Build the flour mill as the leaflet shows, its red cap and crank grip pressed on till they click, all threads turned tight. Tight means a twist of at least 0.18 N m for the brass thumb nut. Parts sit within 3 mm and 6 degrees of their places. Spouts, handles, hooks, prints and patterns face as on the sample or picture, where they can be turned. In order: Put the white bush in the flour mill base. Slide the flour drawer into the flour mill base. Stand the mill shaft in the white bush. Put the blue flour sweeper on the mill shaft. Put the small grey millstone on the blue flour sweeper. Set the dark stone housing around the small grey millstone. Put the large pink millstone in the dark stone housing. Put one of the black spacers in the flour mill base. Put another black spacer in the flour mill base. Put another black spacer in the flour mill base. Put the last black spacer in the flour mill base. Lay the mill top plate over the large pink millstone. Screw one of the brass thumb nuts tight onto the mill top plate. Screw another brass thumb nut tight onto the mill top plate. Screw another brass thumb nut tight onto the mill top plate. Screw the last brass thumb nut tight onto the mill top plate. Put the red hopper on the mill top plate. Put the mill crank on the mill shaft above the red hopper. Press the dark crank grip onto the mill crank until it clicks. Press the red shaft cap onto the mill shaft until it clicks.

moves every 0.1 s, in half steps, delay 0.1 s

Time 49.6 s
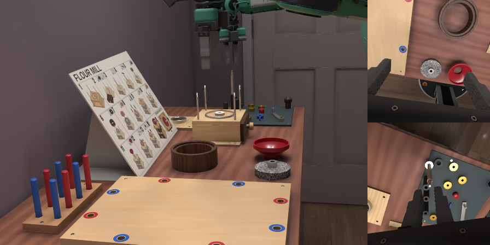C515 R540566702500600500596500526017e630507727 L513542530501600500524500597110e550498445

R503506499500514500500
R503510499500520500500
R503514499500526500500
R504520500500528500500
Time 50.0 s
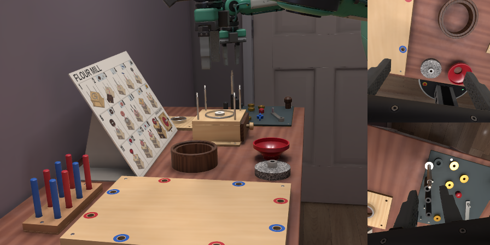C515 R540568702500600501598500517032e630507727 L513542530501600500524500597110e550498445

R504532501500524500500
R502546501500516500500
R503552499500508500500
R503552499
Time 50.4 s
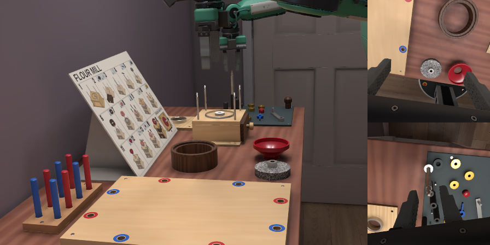C515 R541575702500600500600500501032e630510727 L513542530501600500524500597110e550498445

R503540499
R501524498
R501508498
hold
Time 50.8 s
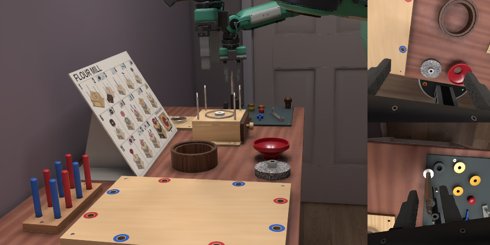C515 R541584702500600500600500499032e629513727 L513542530501600500524500597110e550498445

R503498499
hold
R503498499499500502468
hold
hold
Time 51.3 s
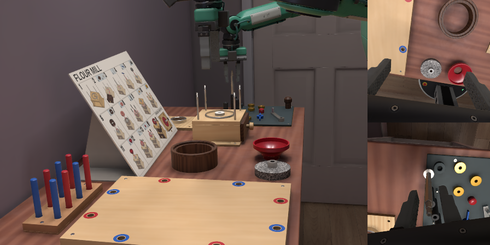C515 R541585702500600500600500499020e630513727 L513542530501600500524500597110e550498445

hold
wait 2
R501488498
R501474498
R501450498e496480499
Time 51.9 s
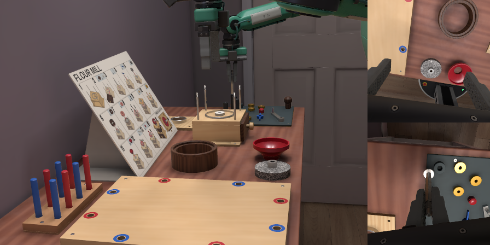C515 R541584702500600500600500499010e630513727 L513542530501600500524500597110e550498445

R501430498e496474499
R501420492e493476497
R499424480500496500500e487480495
R491434453501494498500e471480491
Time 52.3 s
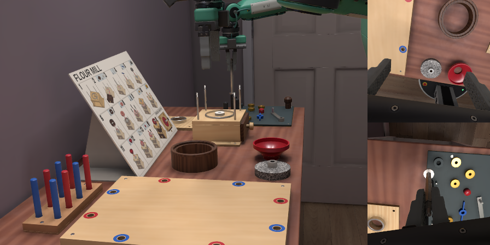C515 R541571701499600500600501499010e631508727 L513542530501600500524500597110e550497445

R484446425501492498500e456478485
R482462405500492500500e447482481
R480474398500490500500e440484476
R478480397500492500500
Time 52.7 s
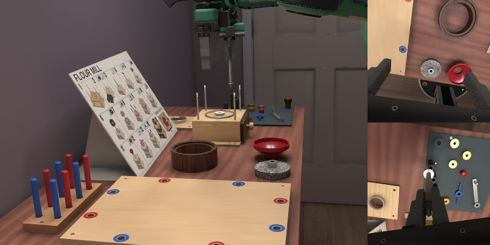C515 R537560687500600500600500505010e623504724 L513542530501600500524500597110e550498445

R479486395500492500500
R480490393499492502500
R481494396499492502500
R479496395500492500500e426486454
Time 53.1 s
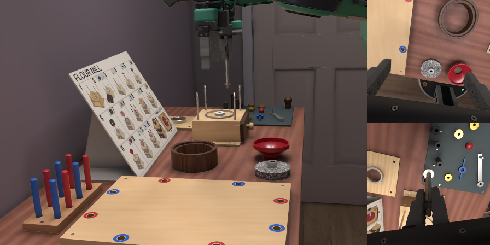C515 R533557665500600501599500511010e610501718 L513542530501600500524500597110e550498445

R479498395500492500500
R479500395500492500500
R479504395499492502500
R479506395499492502500
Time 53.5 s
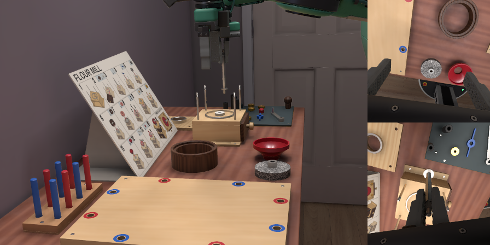C515 R528557643500600501599500517010e594499708 L513542530501600500524500597110e550498445

R481508400500492500500
R483510412498492499500e443500439
R487512428497492501500
R492512454499494502500
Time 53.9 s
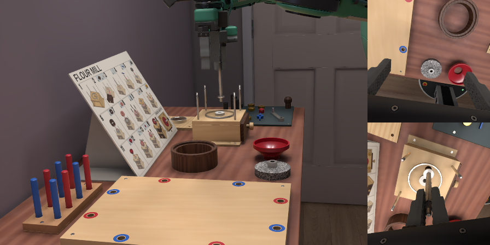C515 R523560622500600501597500523010e581499695 L513542530501600500524500597110e550498445

R498512478500494500500
R500508494
R502502501
hold
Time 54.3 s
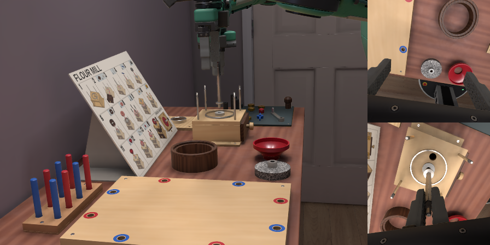C515 R521562615500600500596500527010e577500690 L513542530501600500524500597110e550498445

hold
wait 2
R503496503
R504496506
hold
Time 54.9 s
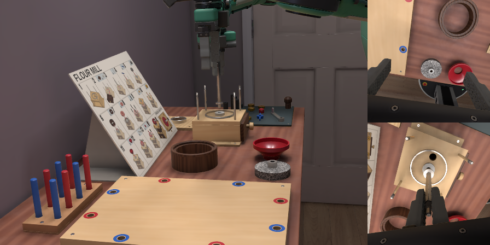C515 R521562615500600500596500527010e577500690 L513542530501600500524500597110e550498445

hold
hold
R503506499
R503514499
R502518501
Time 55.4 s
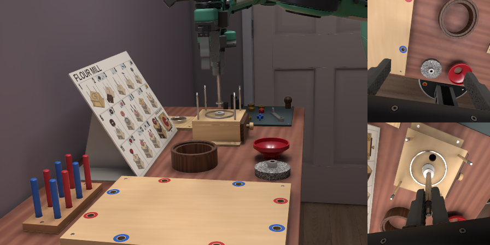C515 R522563615500600500596500526010e577500690 L513542530501600500524500597110e550498445

R502516501
R502514501
R504510501499500502500
hold
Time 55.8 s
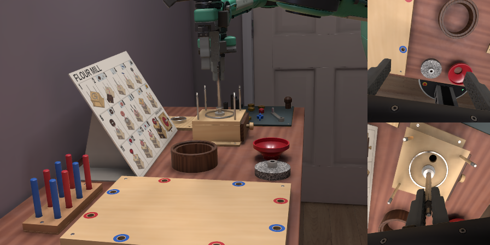C515 R521567615500600500596500527010e576502690 L513542530501600500524500597110e550498445

hold
R502498501
hold
hold
hold
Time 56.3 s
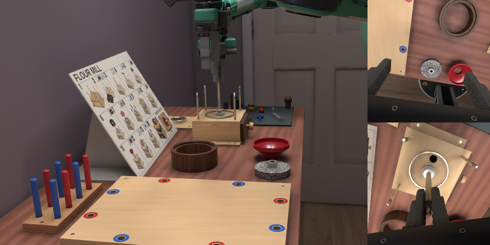C515 R522568615499600500596501527010e577503691 L513542530501600500524500597110e550498445

R504502501
R504506501
R502510501
R502508501
R502504501
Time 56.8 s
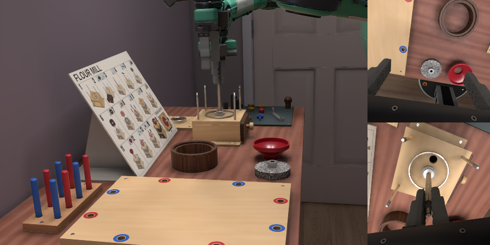C515 R522569615499600500596501526010e576504691 L513542530501600500524500597110e550498445

hold
hold
R502498501
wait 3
R502498501500500500510
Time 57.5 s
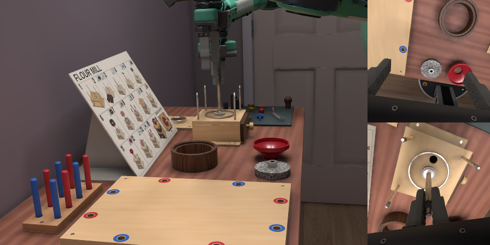C515 R522569615500600500596500526010e576504690 L513542530501600500524500597110e550498445

R502498501500500500509
hold
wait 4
R504490501
R504478501
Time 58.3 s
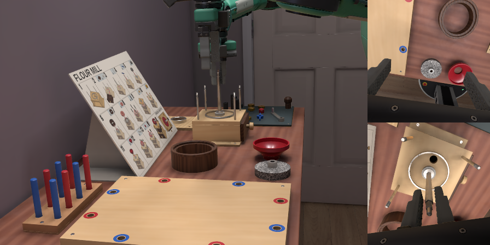C515 R521569615500600500596500527019e576504690 L513542530501600500524500597110e550498445

R502456501
R502440501
R503436503500502500500
R508442507498506499500
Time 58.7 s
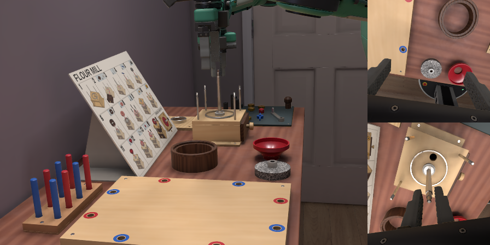C515 R521561615500600500596500526019e577500690 L513542530501600500524500597110e550498445

R519464523496512499500
R536488540492518499500
R550512558492522499500
R560528571492524499500
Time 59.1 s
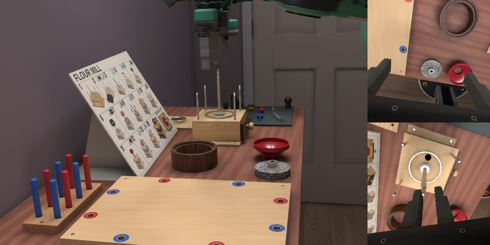C515 R525554619500600497598501518019e582498696 L513542530501600500524500597110e550498445

R561538574492522499500e573522570
R560542571492520499500
R558548570492520499500
R557554568494520500500
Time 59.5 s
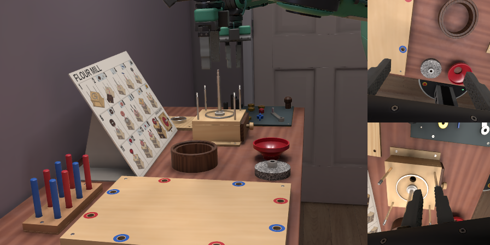C515 R537561635499600491600501502019e598502711 L513542530501600500524500597110e550498445

R555558567494520500500
R552560564494518500500
R551564561494518500500
R550566558496516500500
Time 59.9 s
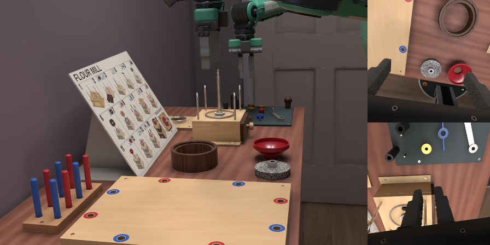C515 R549574649498599486599500488019e616510722 L513542530501600500524500597110e550498445

R547570555496516500500e572522524
R544572552495516502500
R536568544495514502500
R529558535497510501500
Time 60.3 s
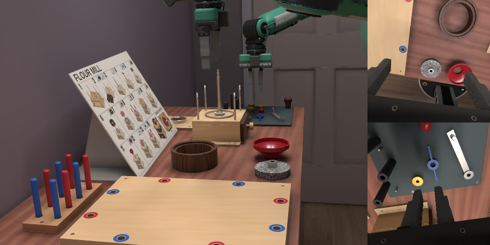C515 R558589661495598482597500476019e632516727 L513542530501600500524500597110e550498445

R519540523498506499500
R510524513498504499500
R505510504
R504502501
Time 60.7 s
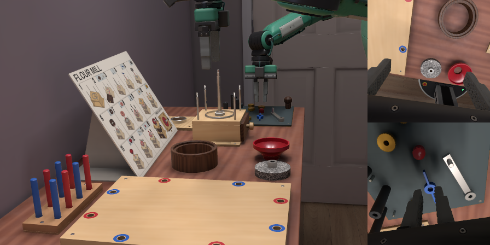C515 R562598666494598480596500470019e639519729 L513542530501600500524500597110e550498445

hold
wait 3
R501498498
R499498497
hold
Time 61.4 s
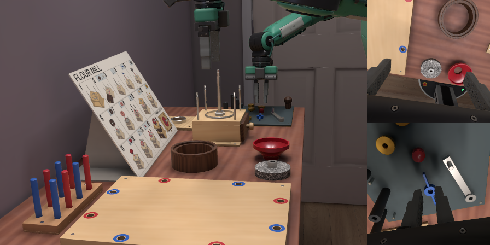C515 R563599667494598480595500470019e639519729 L513542530501600500524500597110e550498445

R501498498
hold
hold
R503502499501498503500
R500510500499496502500
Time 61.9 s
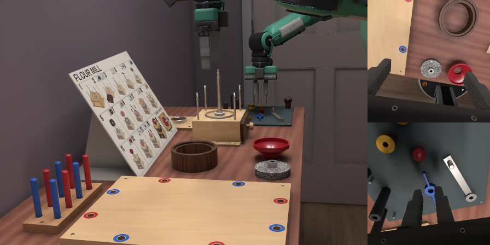C515 R562599666494598480595500470019e639519729 L513542530501600500524500597110e550498445

R500520500500490500500
R500528500500486500500
R500536500500484500500
R500538500500486500500
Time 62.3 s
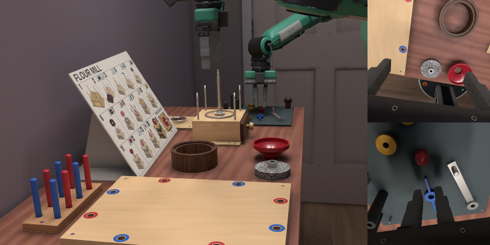C515 R562604667495598480597500478019e638520728 L513542530501600500524500597110e550498445

R500530500
R501520498
hold
hold
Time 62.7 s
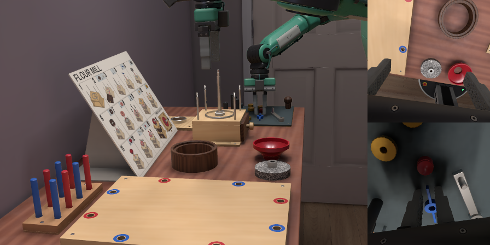C515 R562610667496598480598500483019e635523728 L513542530501600500524500597110e550498445

R502498501
hold
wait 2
R503498499500500500482
hold
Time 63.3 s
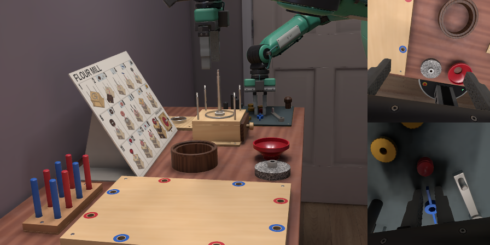C515 R562610667496598480598500482019e635523728 L513542530501600500524500597110e550498445

hold
hold
hold
hold
R501488498e494490500
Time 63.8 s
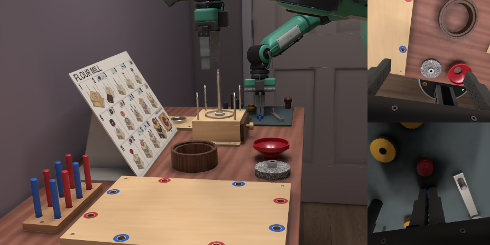C515 R562610667496598480598500482003e635523728 L513542530501600500524500597110e550498445

R501476498
R501454498
R503434499
R500412500
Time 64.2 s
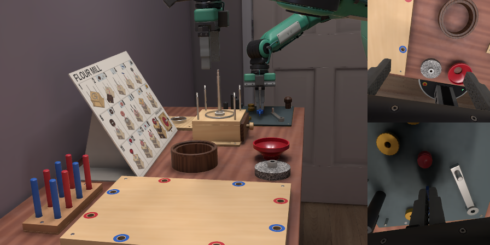C515 R562603667496598480598500482003e636520728 L513542530501600500524500597110e550498445

R499402497
R491400486
R480404475500502500500e474470496
R469412460e451468489 Le499496502
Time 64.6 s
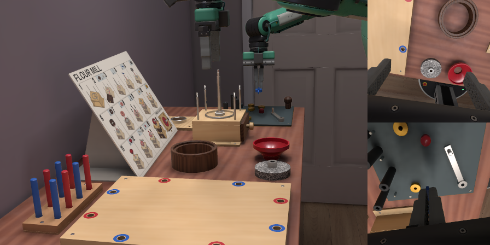C515 R560583665496598480598501482003e639515729 L513542530501600500524500597110e550498445

R460420450500502500500
R452430442
R447436438500504500500
R445444433
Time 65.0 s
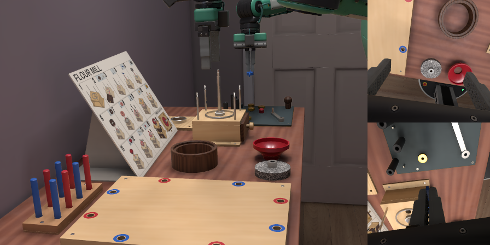C515 R551567654496598480598500481003e627509726 L513542530501600500524500597110e550497445

R442450430500504500500
R441456427e411470454
R440462424499504502500
R438466424499504502500
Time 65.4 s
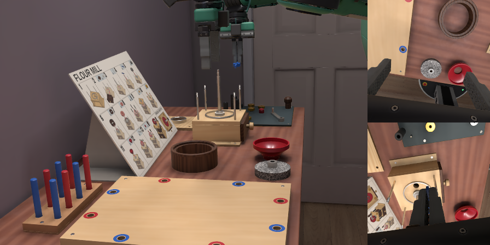C515 R538557639496598480598500478003e608504718 L513542530501600500524500597110e550497445

R441474427
R447480438499504502500
R459490452
R478502470
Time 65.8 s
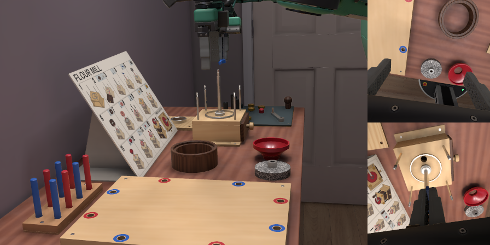C515 R526552625495598480597500475003e592500706 L513542530501600500524500597110e550497445

R492512488
R501510498500502500500
hold
R504500501500500500500
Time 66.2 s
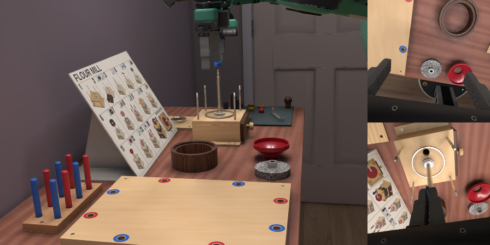C515 R523554622494598480597500474003e588501703 L513542530501600500524500597110e550497445

hold
R502500501
R502506501
R502516501
R504524501
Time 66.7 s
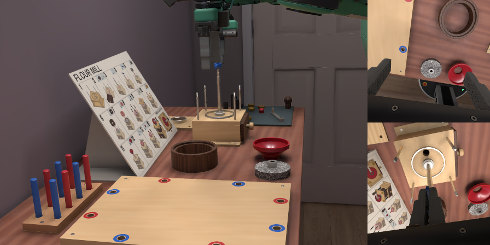C515 R523555622494598480597500474003e588501703 L513542530501600500524500597110e550497445

R504526501e498506499
R502524501e495506496
R502518501
hold
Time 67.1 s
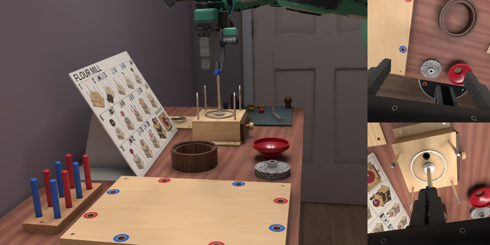C515 R523561622495598480597500474003e588502703 L513542530501600500524500597110e550497445

hold
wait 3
R504500501
hold
hold
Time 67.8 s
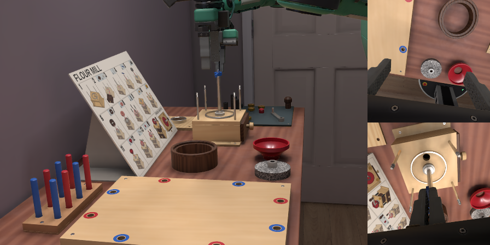C515 R523561622494598480597500474003e588503703 L513542530501600500524500597110e550497445

hold
R502502501
R502506501
R503508499
R503506499
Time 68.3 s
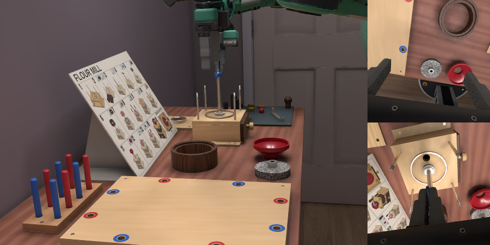C515 R523562622494598480597500474003e588504703 L513542530501600500524500597110e550497445

hold
hold
hold
R504510501
R504524501
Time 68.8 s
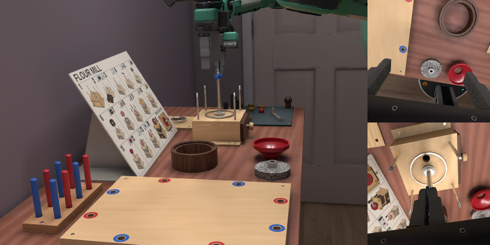C515 R523563622494598480597500474003e588504703 L513542530501600500524500597110e550497445

R502544501
R502558501502500501500
R502570501
R502574501
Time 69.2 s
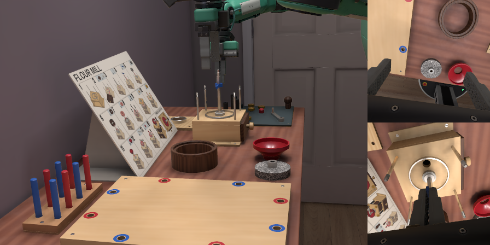C515 R523572622494598481597500474003e587509703 L513542530501600500524500597110e550497445

R504570501
R504562501
R502544501e494520493
R502524501e494508493 Le497504501
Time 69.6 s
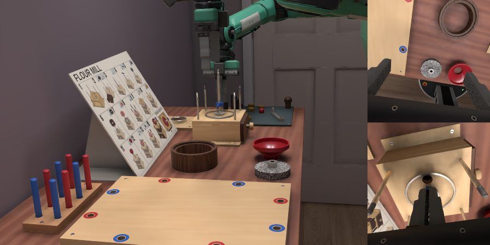C515 R523587622494598481597501474003e586516702 L513542530501600500524500597110e550497445

R502510501
hold
R504502501
hold
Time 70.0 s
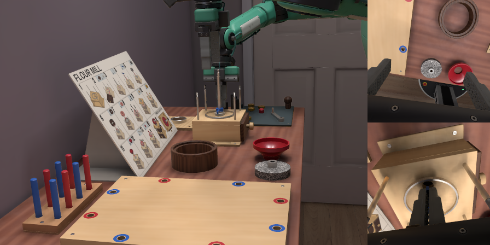C515 R523590622494598480597501474003e586517702 L513542530501600500524500597110e550497445

R502498501500500500500
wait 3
R502498501500500500531
hold
hold
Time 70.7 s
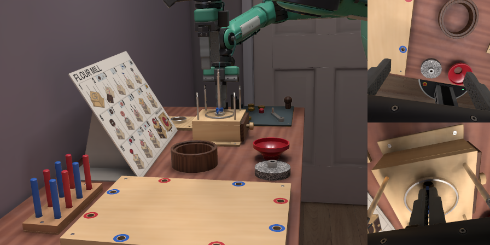C515 R523590622494598480597501475013e586517702 L513542530501600500524500597110e550497445

hold
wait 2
R504490501 L506504500500496500494
R504480501503498499500 L513514501499492497500
R506474511504486500500 L522528500498484493500
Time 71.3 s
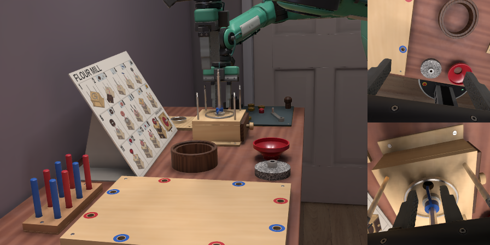C515 R523590622494598480597501475034e586517702 L513542530501600500523500597104e550498445

R509472525504468500500 L529542498499478491500
R515478553505450498500 L538556498500472489500
R520488579507440498500 L544564498500466489500
R525494596508434501500 L546568499501464487500
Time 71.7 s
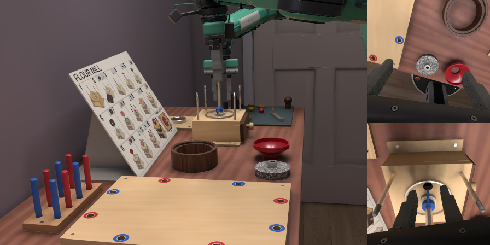C515 R525585628499599483600500496034e589514704 L518551530507600500508500600104e551501443

R526496603507434503500e545490537 L545566501501466487500e506524491
R526498607507434503500 L545566501501466487500e506524491
R526498609507436503500 L545568501503466488500e509528488
R526500609507436503500 L545570501505464487500e511530487
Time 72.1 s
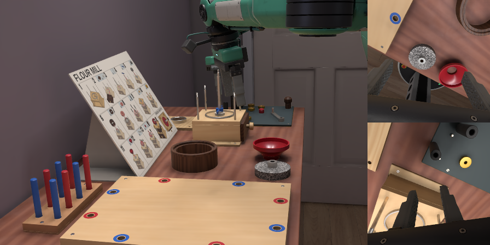C515 R530584650504599490590501543034e599512713 L528566529516599503482500598104e553507441

R524500608507436505500 L545570501505464487500e516530482
R524500608506436507500 L545568501504464489500e516526482
R523502604506438507500 L543566500506466490500
R521496594506442507500 L543566500506466490500
